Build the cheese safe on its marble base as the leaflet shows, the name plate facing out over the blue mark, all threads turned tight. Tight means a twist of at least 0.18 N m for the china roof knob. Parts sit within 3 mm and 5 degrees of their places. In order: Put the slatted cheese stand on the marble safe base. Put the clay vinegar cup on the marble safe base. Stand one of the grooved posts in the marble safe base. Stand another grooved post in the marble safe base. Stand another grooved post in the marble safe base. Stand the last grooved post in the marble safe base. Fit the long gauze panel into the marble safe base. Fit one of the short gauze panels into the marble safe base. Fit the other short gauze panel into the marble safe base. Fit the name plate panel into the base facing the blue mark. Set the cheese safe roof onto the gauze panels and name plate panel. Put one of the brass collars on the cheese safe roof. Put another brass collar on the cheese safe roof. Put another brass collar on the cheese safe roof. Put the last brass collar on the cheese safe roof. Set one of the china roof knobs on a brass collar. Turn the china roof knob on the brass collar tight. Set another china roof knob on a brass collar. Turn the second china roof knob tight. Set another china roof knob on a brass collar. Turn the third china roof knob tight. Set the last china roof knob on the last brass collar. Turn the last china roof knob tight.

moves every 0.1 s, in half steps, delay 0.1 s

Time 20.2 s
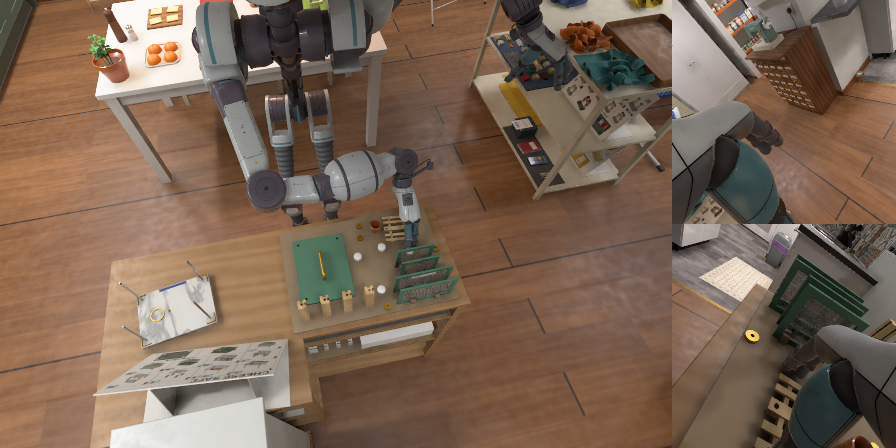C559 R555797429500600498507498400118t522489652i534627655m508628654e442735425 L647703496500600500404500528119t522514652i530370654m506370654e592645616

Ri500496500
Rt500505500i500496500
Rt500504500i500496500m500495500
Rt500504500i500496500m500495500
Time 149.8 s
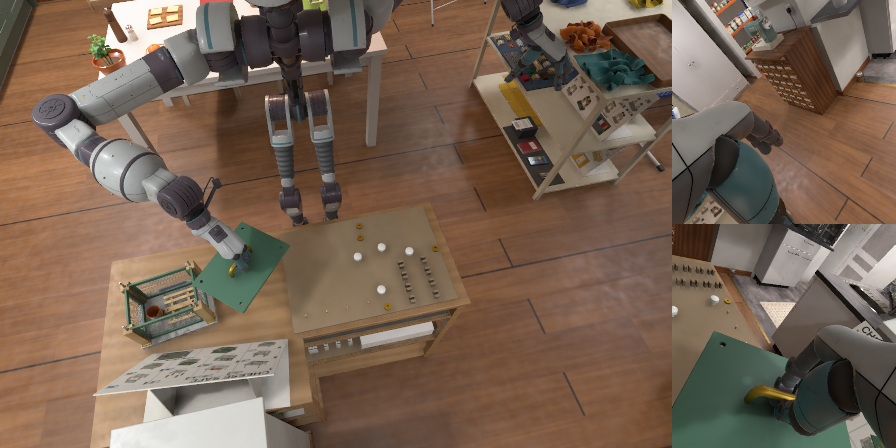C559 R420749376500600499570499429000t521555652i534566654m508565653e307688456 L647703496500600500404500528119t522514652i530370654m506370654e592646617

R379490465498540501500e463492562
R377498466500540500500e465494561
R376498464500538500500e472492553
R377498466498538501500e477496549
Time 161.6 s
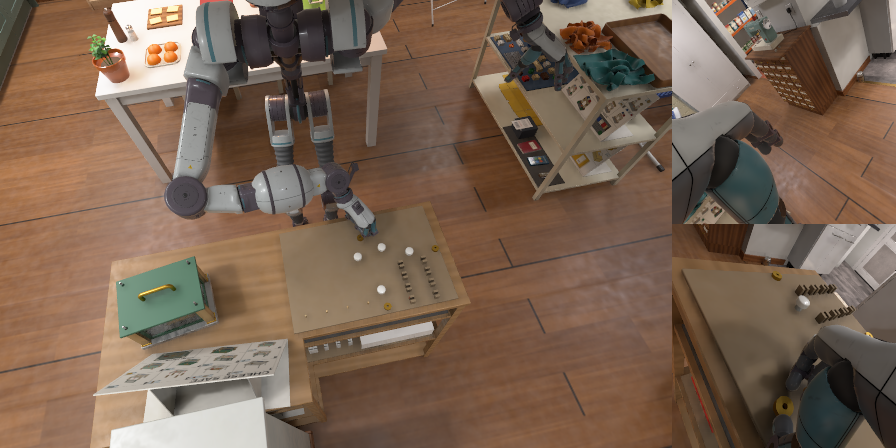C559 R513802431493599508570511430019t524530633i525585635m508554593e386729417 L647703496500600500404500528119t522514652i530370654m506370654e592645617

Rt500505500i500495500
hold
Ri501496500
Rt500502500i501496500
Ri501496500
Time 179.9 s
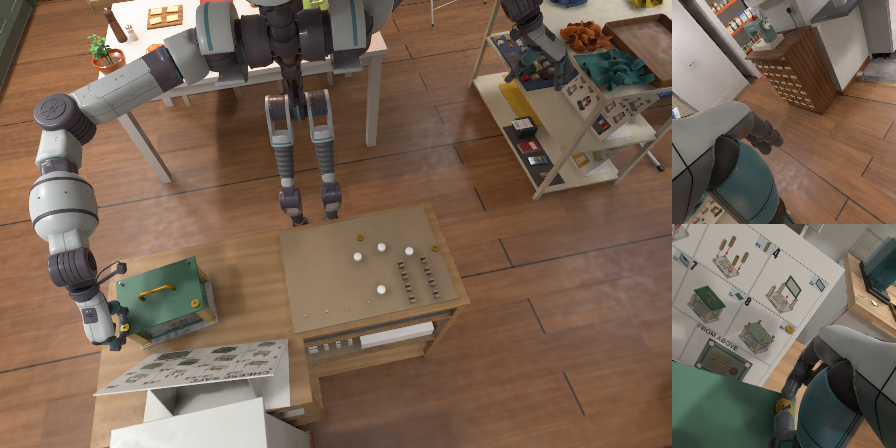C559 R343767332499599511509511401008t524535633i527572636m509556579e305690460 L648703496500600500404500528119t522514652i530370654m506370654e592645617

Rt500499500i500501500
R500496500
R500474500t500498500i499501500
R508450503t500498500i500502500
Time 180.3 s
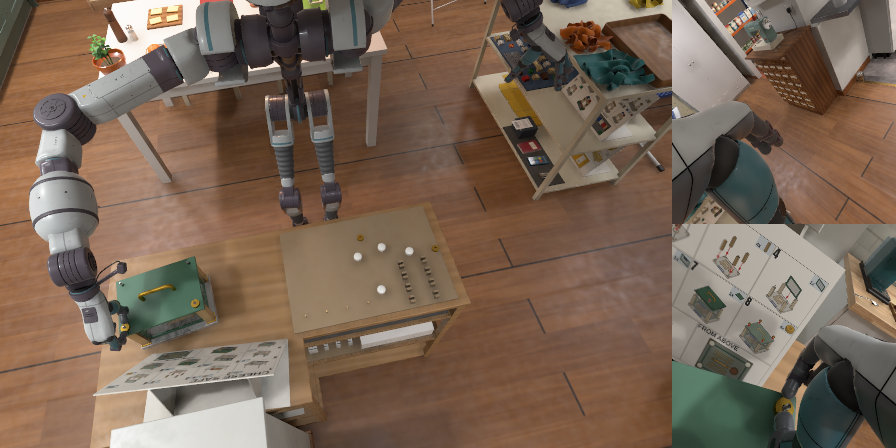C559 R343766332499599511509511401009t524534633i527573636m509556579e305690460 L647703496500600500404500528119t522514652i530370654m506370654e592645617

R538444519500504500500t500496500i499507500m500499506
R572452539500510500500t500493501i498512499m500498509e492478511
R598468550500512500500m500498509e495482504
R612482557500514500500t500497500m500500507e498490501
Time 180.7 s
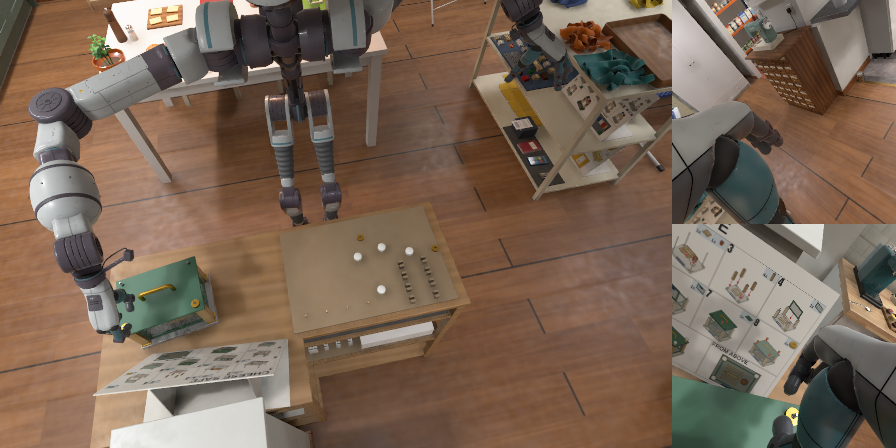C559 R353756338500599510504510401019t524528634i526582636m509554586e304686462 L647703496500600500404500528119t522514652i530370654m506370654e592645617

R618496561503514501500t501501499i500502500m500501505e505498491
R618498561502514499500t500502499m500501504e510500484
R616506561502512499500t500503500e516504477
R616516561502512499500t500503500e524508466
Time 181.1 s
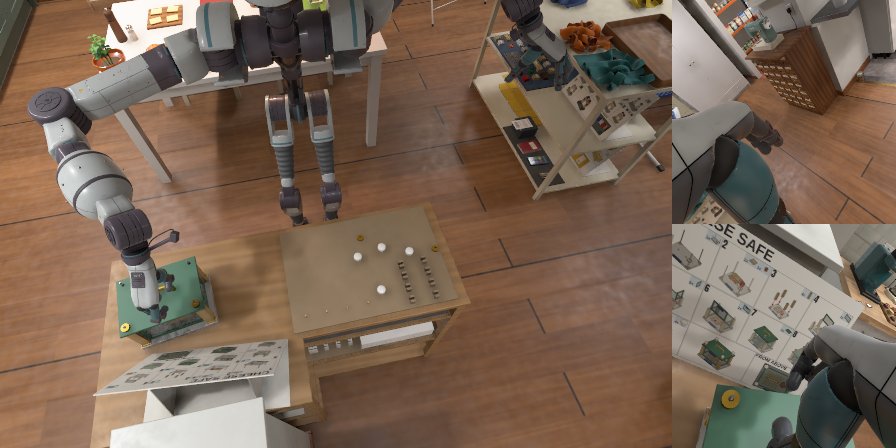C559 R378754350501599510494510401021t524528633i525585635m509554592e304685461 L648703496500600500404500528119t522514652i530370654m506370654e592645617

R616522560503514501500e532510456
R616526560503514501500e536514451
R616528560500512500500e545516445
R616532560500512500500e548522443
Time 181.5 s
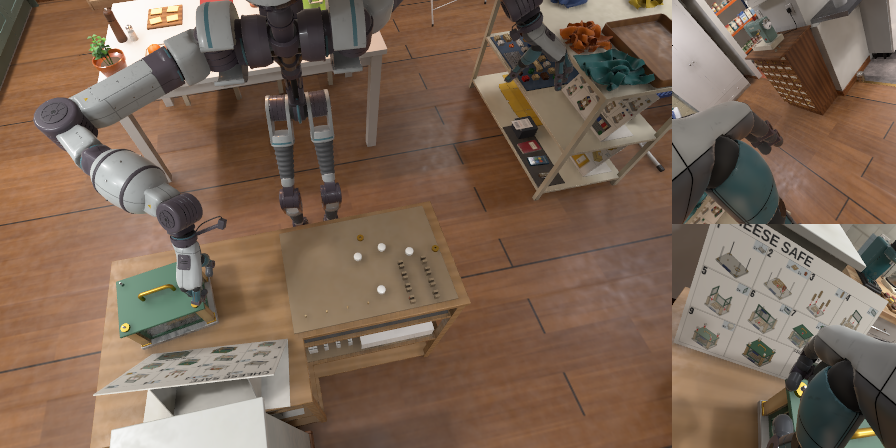C559 R403759364502599510484511402019t524530633i525585635m509554593e310687452 L648703496500600500404500528119t522514652i530370654m506370654e592645617

R613532559502512499500e561526437
R613532559502512499500e568526434
R615536558503514501500e577530429
R615536558501514502500e588534429
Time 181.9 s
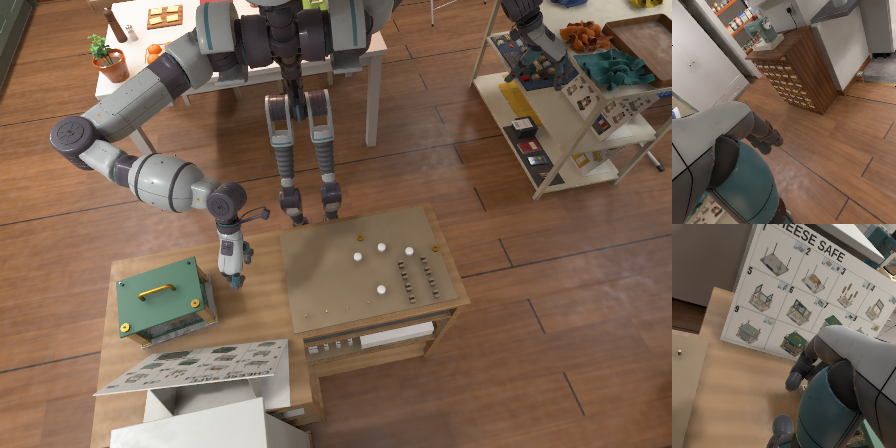C559 R427766376504599510475511404019t524530633i525585635m509554593e322692440 L647703496500600500404500528119t522514652i530370654m506370654e592645616

R616534560501512502500e594536432
R614534561500512500500e601540438
R613532559500512500500e609542441
R613534559503514501500e616546446
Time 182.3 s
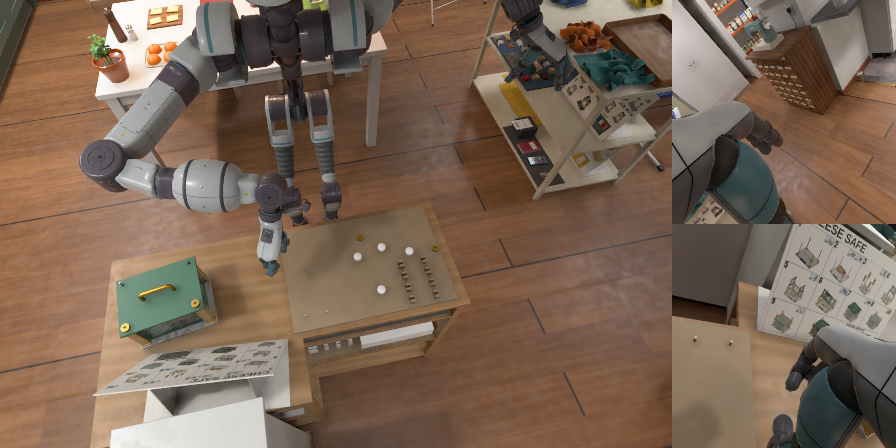C559 R452773389505599510465511407019t524530633i525585635m509554593e342700425 L648703496500600500404500528119t522514652i530370654m506370654e592645616

R613536559503514501500e622548454
R615534558500512500500e627548463
R616534560500512500500e635520462
R614534561500514500500e644480457
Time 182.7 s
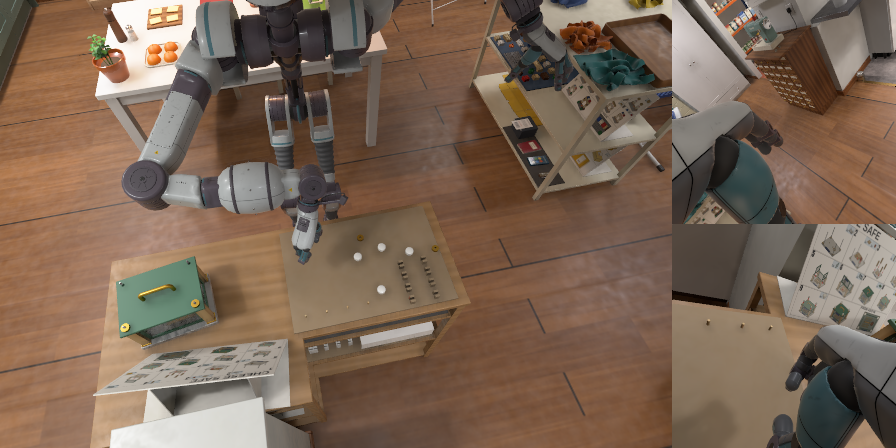C559 R476781402505599510456512411019t524530633i525585635m509554593e367710415 L648703496500600500404500528119t522514652i530370654m506370654e592645616

R613530559500514500500e647470464
R611532560500512500500e645484479
R605534556502512499500e631512495
R592534549502510499500e611532509
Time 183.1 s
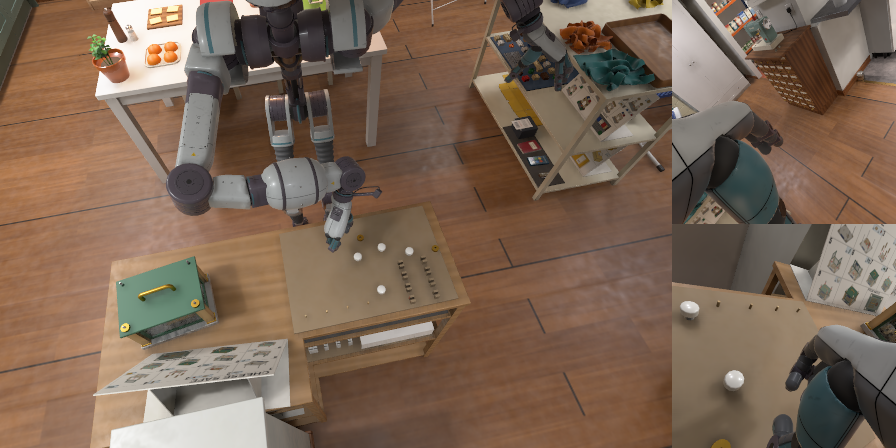C559 R500788414506599509447511416019t524530633i525585635m509554593e398707408 L648703496500600500404500528119t522514652i530370654m506370654e592645616

R563536534502506499500e575536513
R536532518500504500500
R515522508
hold
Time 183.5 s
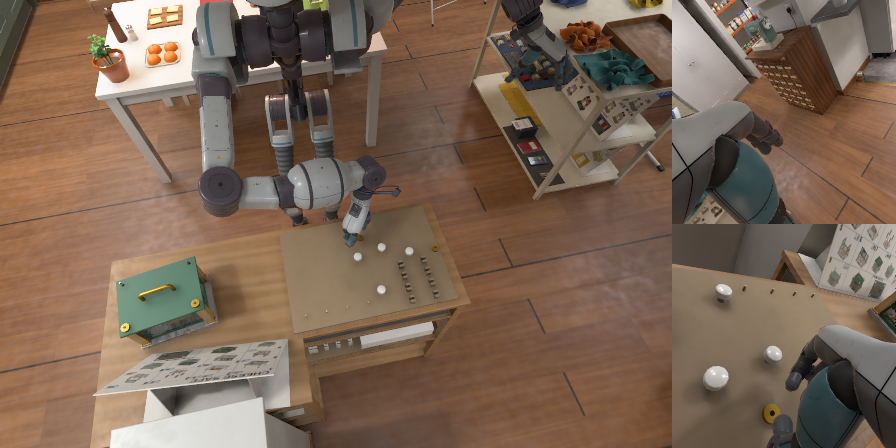C559 R512795421506599510443512419019t524530633i525585635m509554593e416714410 L648703496500600500404500528119t522514652i530370654m506370654e592645616

hold
hold
R497518499
R497536499
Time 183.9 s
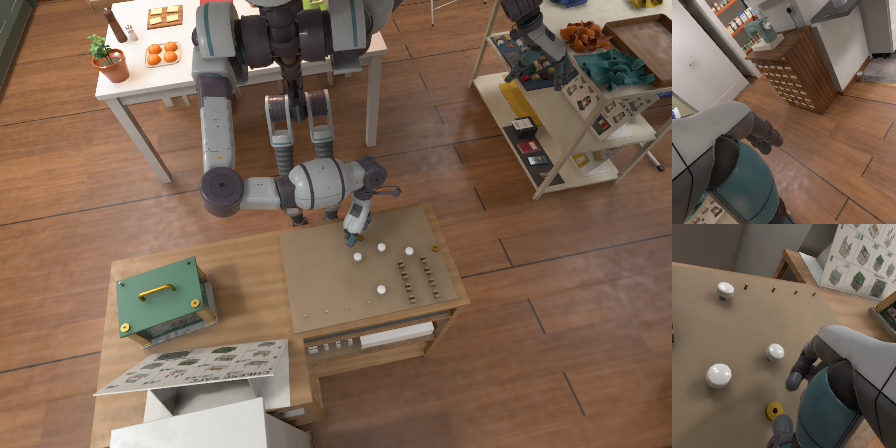C559 R512795421507599510443512419019t524530633i525585635m509554593e416714410 L647703496500600500404500528119t522514652i530370654m506370654e592645617

R497540499
R499528498
R500514500
hold
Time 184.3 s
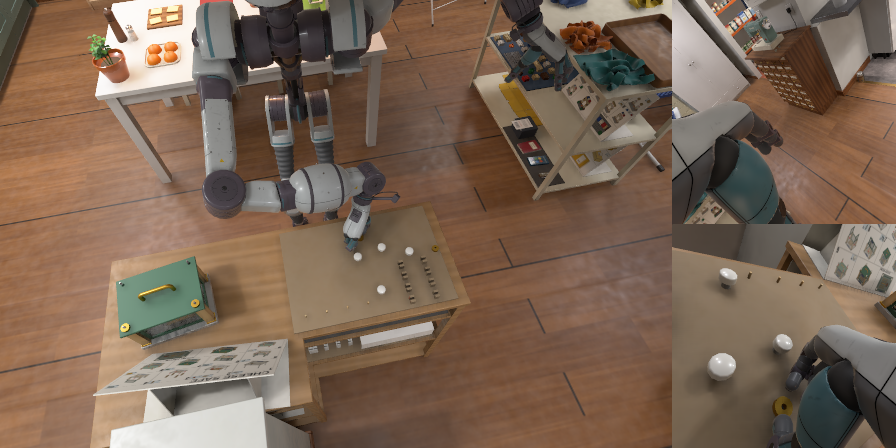C559 R512802420507599510443512419018t524531633i526585635m509554593e416719411 L648703496500600500404500528119t522514652i530370654m506370654e592645617

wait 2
Rt500501500i500499500
Rt500504500i500495500
Rt500504500
Rt500504500
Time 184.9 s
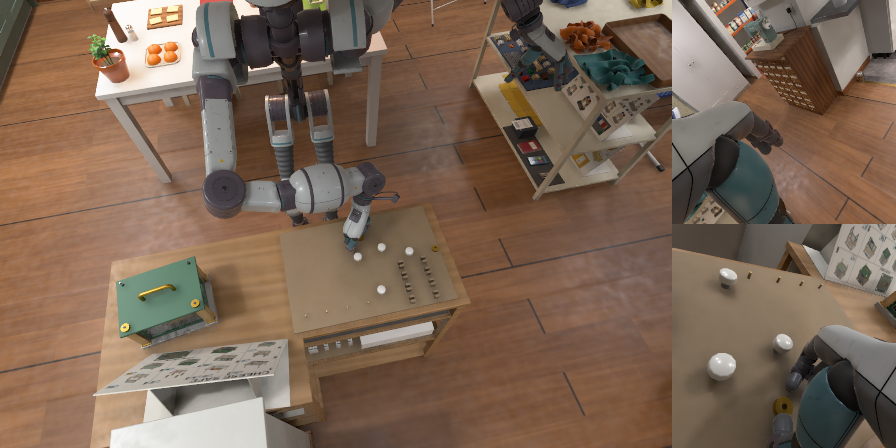C559 R512802420507599510443512419015t524533633i526583635m509554593e416719412 L647703496500600500404500528119t522514652i530370654m506370654e592645616

Ri501496501
Rt500502500i501496501
Rt499500500i501495500
Rt500497500i501495500
Ri500495500
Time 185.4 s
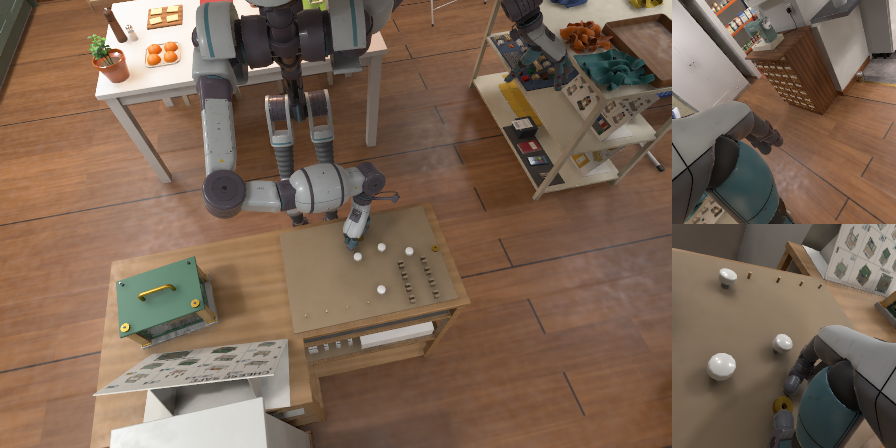C559 R512802420507599510443512419010t524536633i527578636m509554593e416719412 L647703496500600500404500528119t522514652i530370654m506370654e592645617

Ri500495500
Ri500495500
Ri501495500
Ri501495500
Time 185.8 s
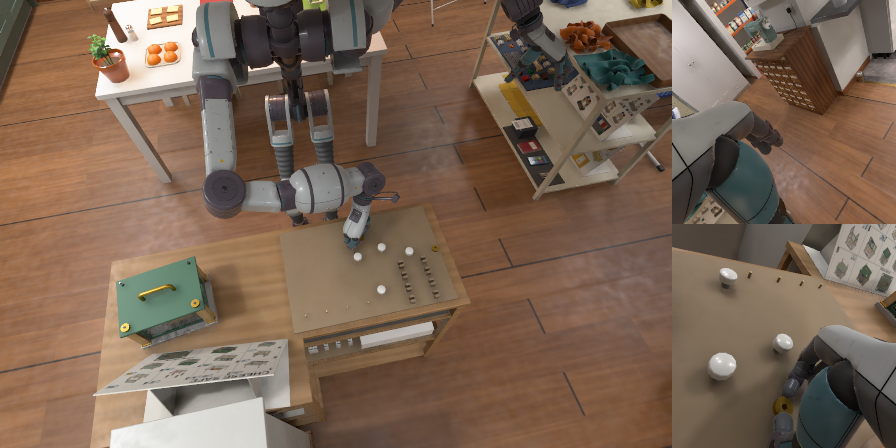C559 R512802420507599510443512419010t524533633i527572636m509554593e416719412 L648703496500600500404500528119t522514652i530370654m506370654e592645616

Ri500499500
Rt500503499i500499498m500500499
Rt500505499i500498498m500500496
Rt500504499
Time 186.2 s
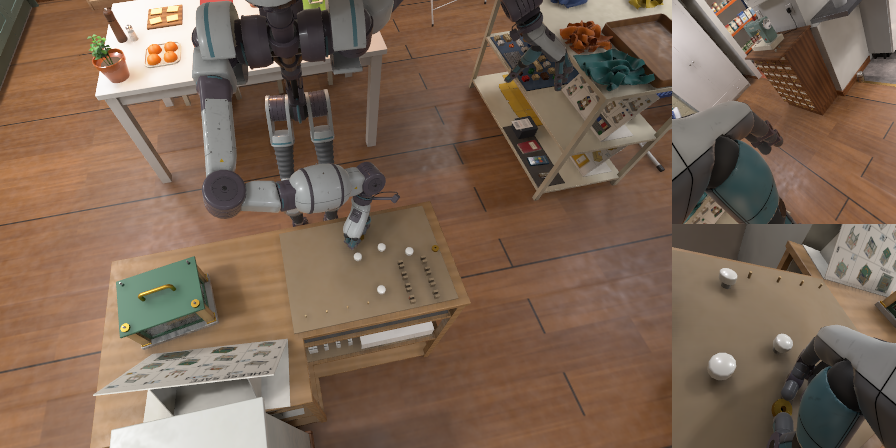C559 R512802421507599510443512419009t524533633i527570636m509554593e416719412 L647703496500600500404500528119t522514652i530370654m506370654e592645617

Ri501495498m500500496
Rt500503498i501494497m500500496
Rm500500496
Ri501495497m500500496
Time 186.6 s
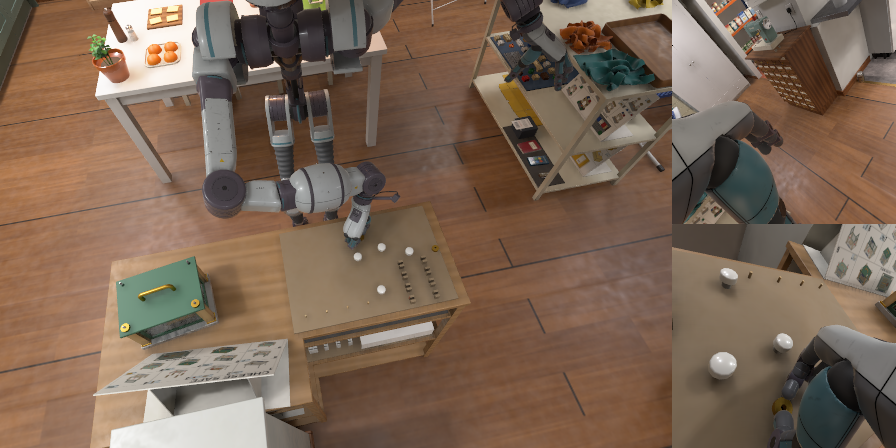C559 R512802421507599510443512419007t525535634i527572636m509555587e416719412 L648703496500600500404500528119t522514652i530370654m506370654e592645617

hold
R500496500500500500500m500500496e501490497
R499486498
R495466498m500500496
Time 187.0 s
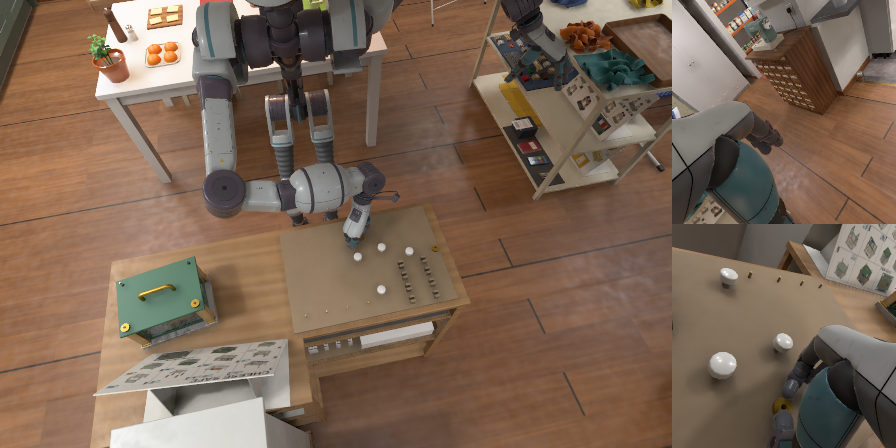C559 R512802421507599510443512419007t525535634i527572636m509555583e416718411 L648703496500600500404500528119t522514652i530370654m506370654e592645617

R482452495
R450446484m500501498e445464487
R417452476e411458485
R391458468e387458490
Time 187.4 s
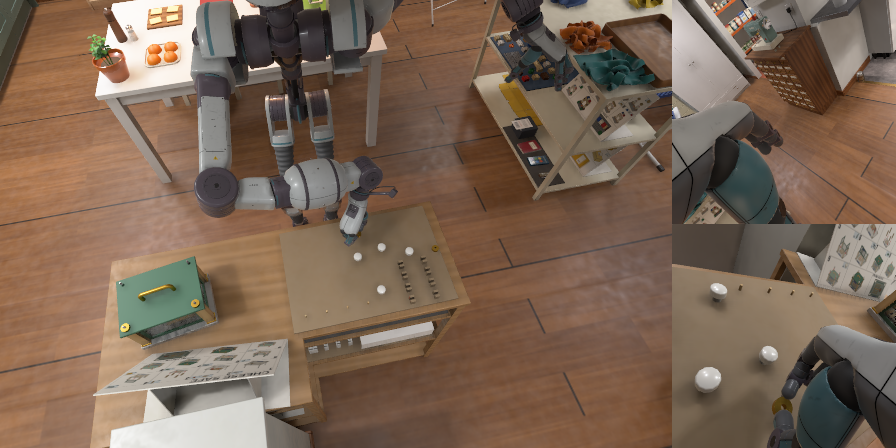C559 R508793419507599510443512418007t525536634i527572636m509555579e411713409 L648703496500600500404500528119t522514652i530370654m506370654e592645617

R381464466e375460498
R380464463e372458506
R381464464e371456514
R381464464e371456522
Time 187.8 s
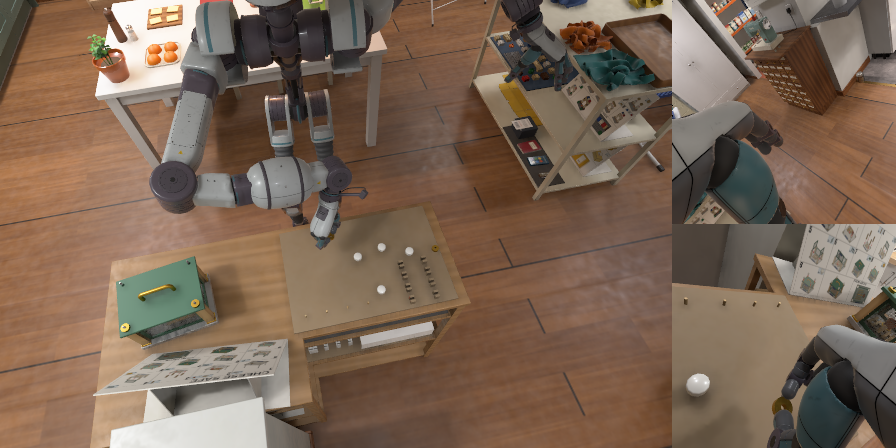C559 R483785412508599509444512418007t525536634i527572636m509556579e385704409 L647703496500600500404500528119t522514652i530370654m506370654e592645617

R381464464e372456533
R380466463e373456541
R380466463e375458549
R381466464e379462558
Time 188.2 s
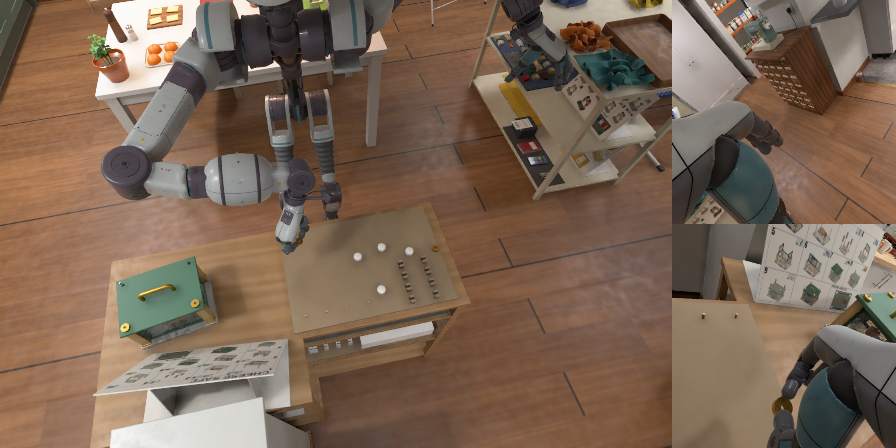C559 R458777404507599509444512418007t525536634i527572636m509556579e357694416 L648703496500600500404500528119t522514652i530370654m506370654e592645617

R381464464e386464566
R381464464e389466574
R379466465e394468580
R381464464e401466584
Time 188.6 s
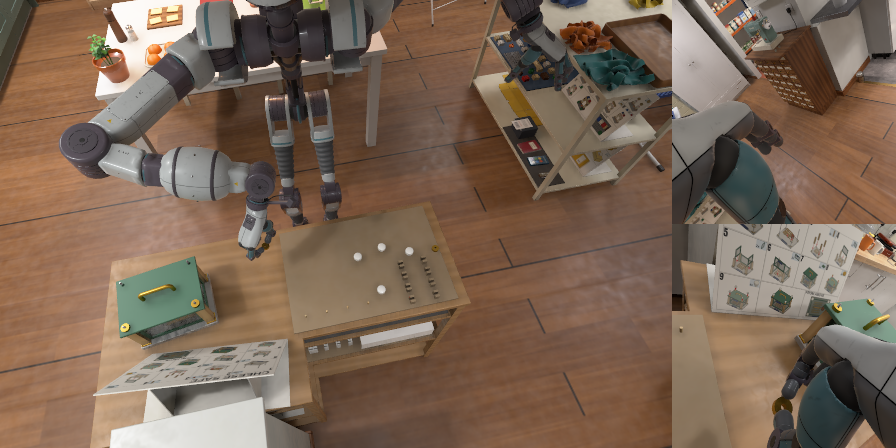C559 R432770397507599510444512418007t525536634i527572636m509556579e332687430 L648703496500600500404500528119t522514652i530370654m506370654e592645617

R381466464e409476588
R381464464e416484592
R380462463e425482592
R381466464e435486587
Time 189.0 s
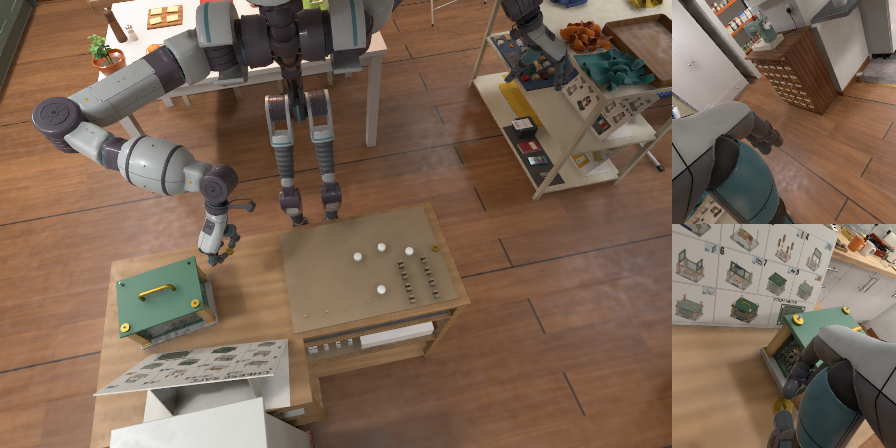C559 R406762389507599510444512418007t525536634i527572636m509556579e313681449 L648703496500600500404500528119t522514652i530370654m506370654e592645617

R381466464e443488585
R381470464e451494582
R378474464e456496579
R378490464e463502571
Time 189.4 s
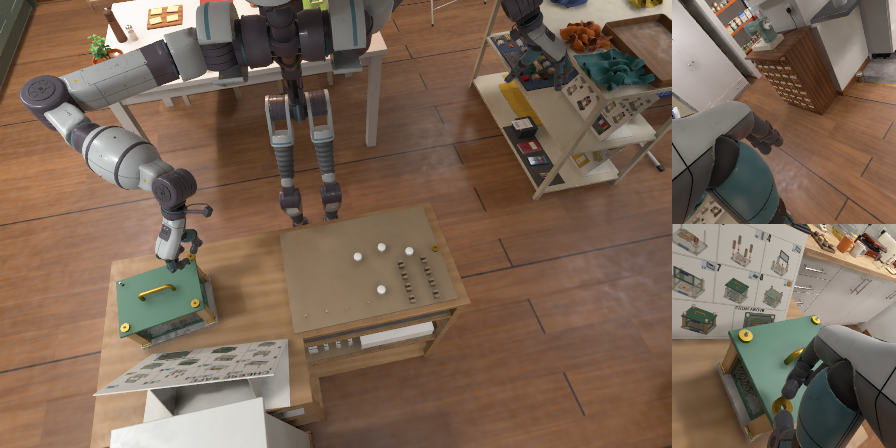C559 R381755381507599510444512418007t525536634i527572636m509556579e300679467 L648703496500600500404500528119t522514652i530370654m506370654e592645617

R375504463e471508563
R375512463e477506553
R377514462
R387516464
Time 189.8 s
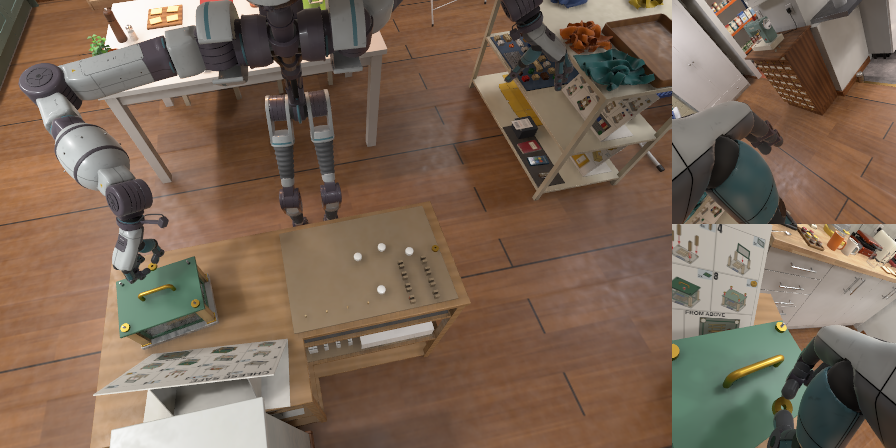C559 R354755373507599510444512418007t525536634i527572636m509556579e294680481 L648703496500600500404500528119t522514652i530370654m506370654e592645617

R398518469
R425522478
R456524488
R483516493
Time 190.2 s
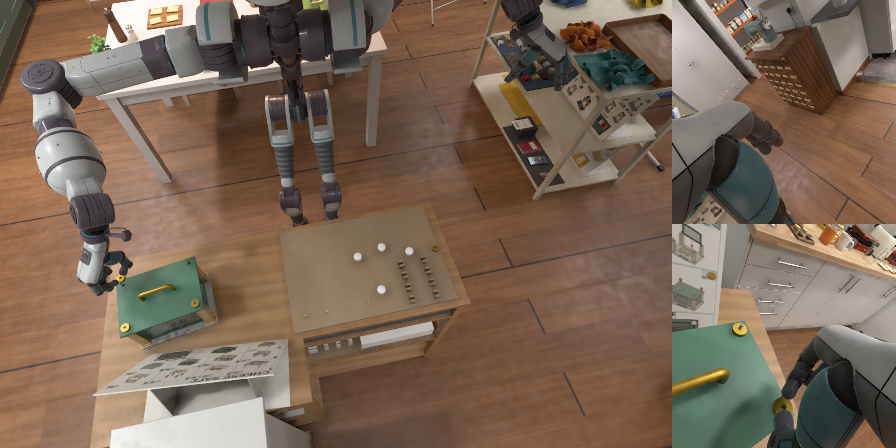C559 R332758367507599510443513418007t525536634i527572636m509556579e292681486 L647703496500600500404500528119t522514652i530370654m506370654e592645617

hold
Rt498502498i501494497
R501500502
hold
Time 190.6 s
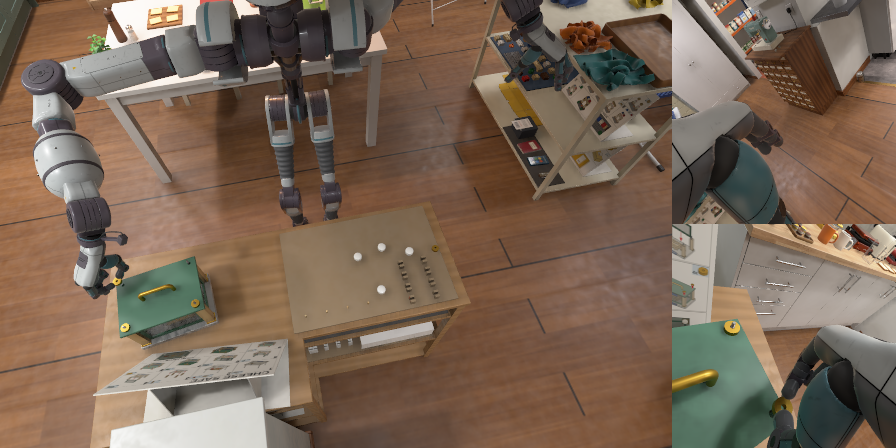C559 R330760366507599510443512418007t525536634i527572636m509556579e292682486 L648703496500600500404500528119t522514652i530370654m506370654e592645617

hold
R500506500496500497500
R503510501
R501512502496500497500
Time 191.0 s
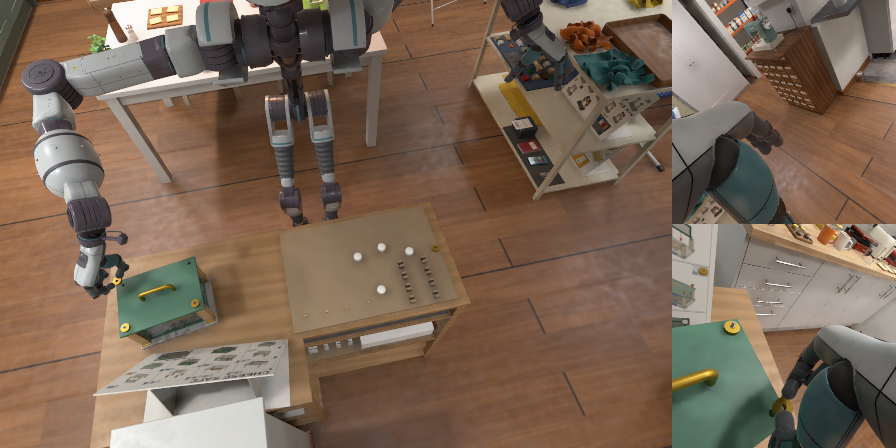C559 R330761366507599509444511418008t524535634i527572636m509556579e292682487 L648703496500600500404500528119t522514652i530370654m506370654e592645617

R500512500497500499500
R498514501
R500516500
R500518500
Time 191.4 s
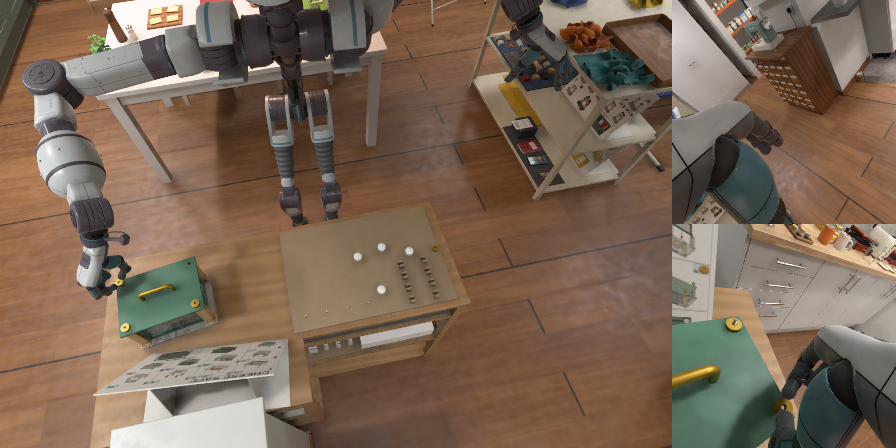C559 R330764366508599507444510418008t524535634i527572636m509556579e292682487 L648703496500600500404500528119t522514652i530370654m506370654e592645617

R500516500
R500510500
hold
hold
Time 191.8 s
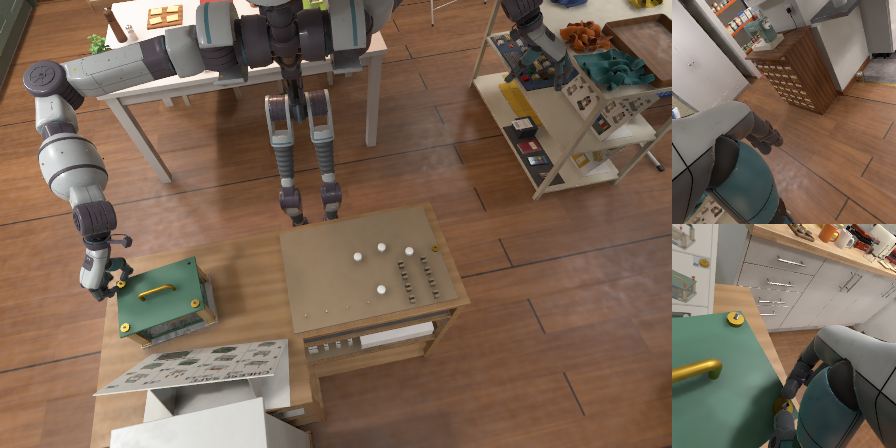C559 R330767366508599507444510418008t524535633i527572636m509556579e292683487 L648703496500600500404500528119t522514652i530370654m506370654e592645617

R500502500t500501499i501497498
Rt500500499i500499500
Rt500499500i500501500
R500496500
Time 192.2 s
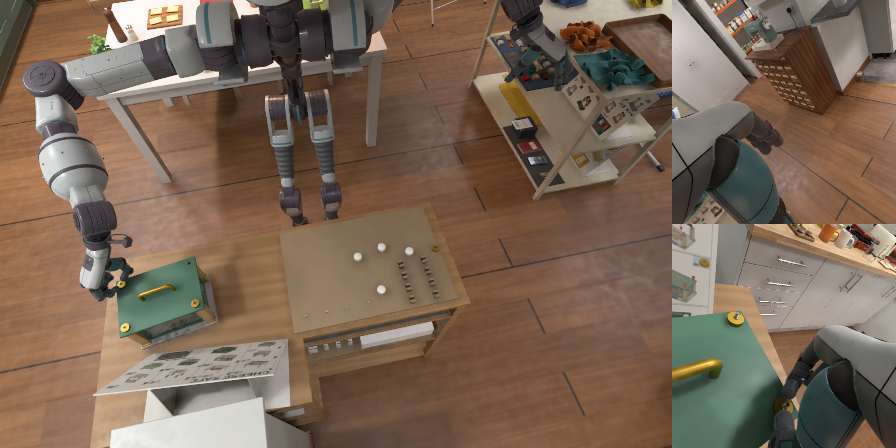C559 R330767366508599507444510418008t524535633i527572636m509556579e292683487 L648703496500600500404500528119t522514652i530370654m506370654e592645617

R503474501t500498500i500502500
R510450502t500498500i500502500m500500501
R544440508500496500500t500496500i499508499m500499506e499482498
R582446514500492500500t500493501i498511499m500498509e506484484
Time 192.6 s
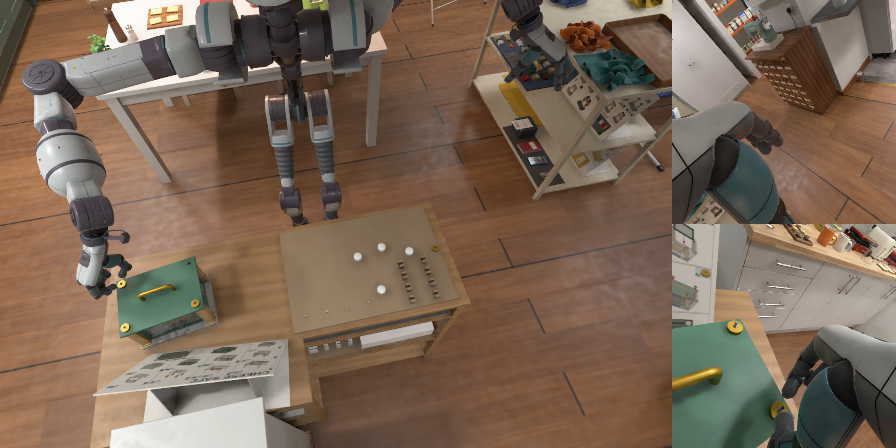C559 R332760367508599507444510418011t524533633i527574636m509555579e291682488 L647703496500600500404500528119t522514652i530370654m506370654e592645617

R614458516500488500500t500495500i498510499m500498509
R627472519501486502500t500498500m500500507
R632490521503486501500t501501499i500502500m500501505
R632496521502486499500t500502500e525492441
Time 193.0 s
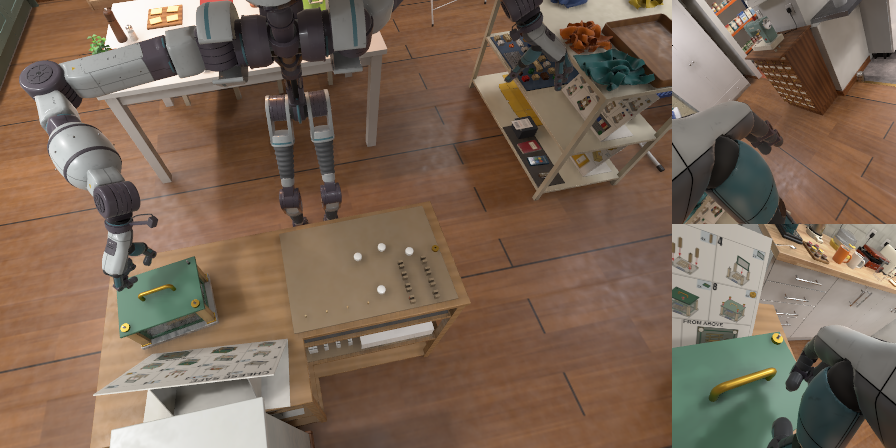C559 R356752370507600507451509413021t524528633i525586635m509554590e293680482 L648703496500600500404500528119t522514652i530370654m506370654e592645617

R630504521500486500500t500503500m500500502e532492433
R630508521500486500500m500500501e535492430
R631518523502486499500e541500425
R630520521500488500500e548502419
